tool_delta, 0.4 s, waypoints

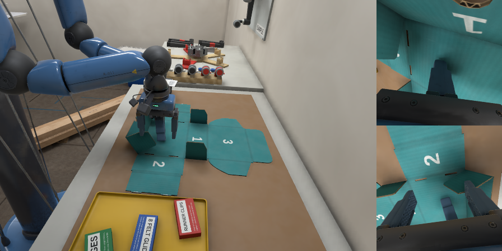R -71 406 604, 0 100 6, -100 -1 8, 88. L -70 486 689, 12 87 -47, 12 46 88, 0. Base. Camera 512, 3 53 85, 100 -5 0

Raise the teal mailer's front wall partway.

R500438480501500500499 L502504507499500500500 B500500500
